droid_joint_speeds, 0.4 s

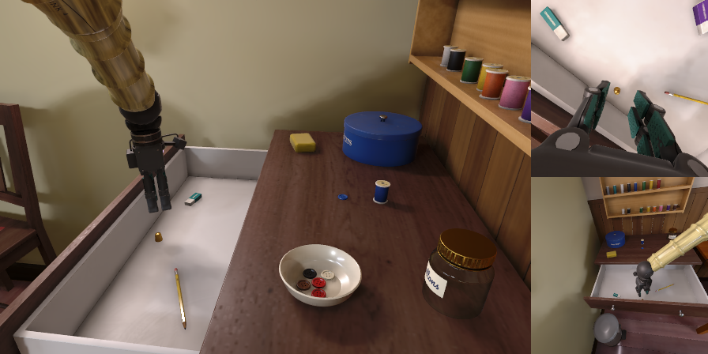R joints 124 29 39 111 109 52 83, 698 -138 817, 3 -2 -100, -35 -94 1, 42. Torso joints 550. Camera 437 -906 1260, 54 71 -45, 80 -61 0

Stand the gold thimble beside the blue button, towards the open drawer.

[-0.10, -0.04, -0.05, -0.02, -0.09, -0.10, 0.06, 0.62, 0.000]
